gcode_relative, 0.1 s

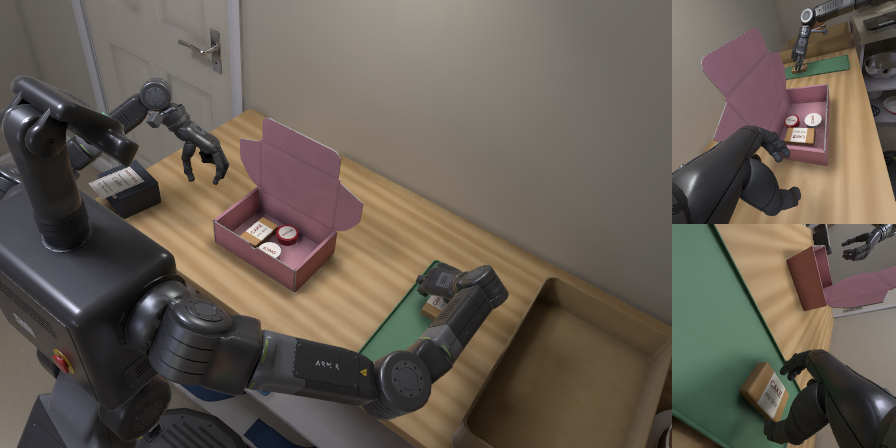R 585 -411 906, 50 -7 -86, -3 99 -10, 67, tips 15 6 124, 24 88 125, 6 88 125, -10 40 66, -22 39 60. L 441 210 1011, -21 -15 -97, -59 80 0, 44, tips 15 -18 125, 24 -76 125, 6 -77 125, -10 -40 66, -22 -39 59. Base. Camera -250 -589 1893, 62 36 -70, 58 -81 9

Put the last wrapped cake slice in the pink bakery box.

T1 G91 G1 X-0.1 Y0.2 Z-5.9 A0.0 B0.0 C0.0 S36.9
T1 M100 (thumb) 0.0 2.3 0.1
T1 M100 (index) 0.0 -2.4 0.0
T1 M100 (middle) 0.0 -3.1 0.0
T2 G91 G1 X0.0 Y0.0 Z0.0 A0.0 B0.0 C0.0 S44.1
